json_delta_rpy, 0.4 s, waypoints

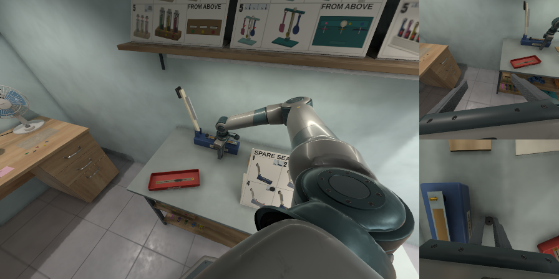R 565 -464 18, 0 0 -100, -41 91 0, 24. L 535 385 343, 57 -52 -64, -62 -78 9, 128. Base. Head -36 43. Camera 121 -49 732, 59 -43 -68, -59 -81 0

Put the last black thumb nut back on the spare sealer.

{"right": {"position": {"x": 0.4, "y": 0.1, "z": 37.5}, "rotation": {"roll": 0.0, "pitch": 0.0, "yaw": 21.1}, "grip": 0.11}, "left": {"position": {"x": 0.0, "y": 0.5, "z": -0.1}, "rotation": {"roll": 0.0, "pitch": -0.1, "yaw": 0.0}}, "base": {"forward": -0.1, "left": -0.2, "turn_left": 0.1}}
